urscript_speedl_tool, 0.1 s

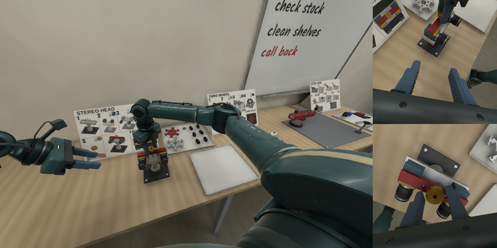R -163 421 412, 0 100 0, 53 0 85, 37. L -318 346 285, 51 75 43, 64 0 -77, 50. Base. Camera 594, 0 56 83, 100 0 0

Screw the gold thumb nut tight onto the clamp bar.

speedl(in_tool([0.000, 0.000, 0.000, -0.02, 0.01, -0.22]), a=5) # right
rq_move(187) # right
speedl(in_tool([0.000, 0.000, 0.000, 0.00, 0.00, 0.00]), a=5) # left
rq_move(138) # left
set_base([0.000, 0.000, 0.00])
